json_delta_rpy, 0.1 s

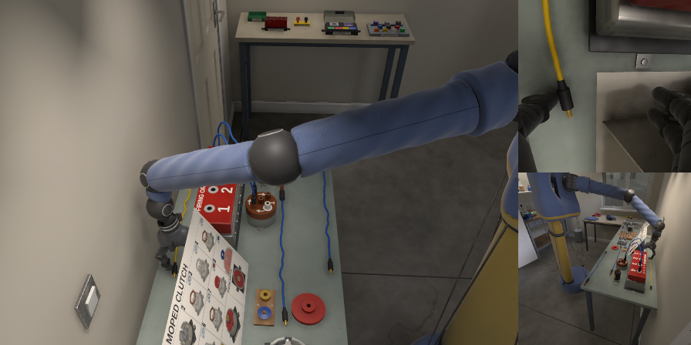R 517 -924 38, -9 19 -98, -50 84 20, 120, tips 0 -72 176, 15 71 178, -15 70 178. Base. Camera 1078 -228 1193, -60 -44 -66, -59 81 -1

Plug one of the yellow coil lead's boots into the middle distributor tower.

{"arm": {"position": {"x": -0.6, "y": 0.7, "z": 2.1}, "rotation": {"roll": 0.2, "pitch": 0.0, "yaw": 0.0}, "grip": 0.72, "thumb": {"thumb_x": 0.0, "thumb_y": 6.9, "thumb_z": 0.5}, "index": {"index_x": 0.0, "index_y": -5.5, "index_z": 0.0}, "middle": {"middle_x": 0.0, "middle_y": -5.6, "middle_z": 0.0}}}
